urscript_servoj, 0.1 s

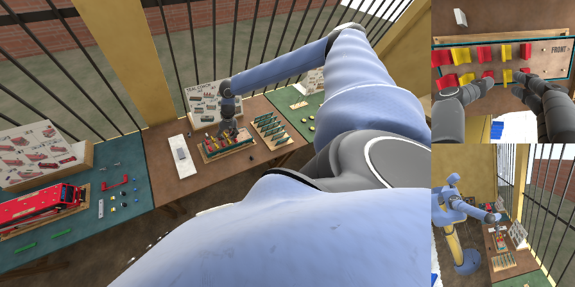R joints 88 56 -118 117 -67 -16 -109, 580 -368 142, -1 -6 -100, -20 -98 6, 34, tips 0 -29 176, 15 28 178, -15 27 178. Torso joints 917. Base. Head -27 57. Camera 118 -42 920, 49 -25 -84, -46 -89 0
servoj([1.5353, 0.9808, -2.0600, 2.0492, -1.1710, -0.2767, -1.9063])
rq_move(198)
set_thumb([0.000, -0.029, 0.176])
set_index([0.015, 0.028, 0.178])
set_middle([-0.015, 0.027, 0.178])
set_torso([0.917])
set_base([0.000, 0.000, 0.0000])
set_head([-0.4785, 0.9868])

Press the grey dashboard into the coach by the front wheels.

servoj([1.5508, 0.9396, -2.0433, 2.0184, -1.1926, -0.2250, -1.6108])
rq_move(195)
set_thumb([0.000, -0.030, 0.176])
set_index([0.015, 0.029, 0.178])
set_middle([-0.015, 0.029, 0.178])
set_torso([0.914])
set_base([0.000, 0.000, -0.0007])
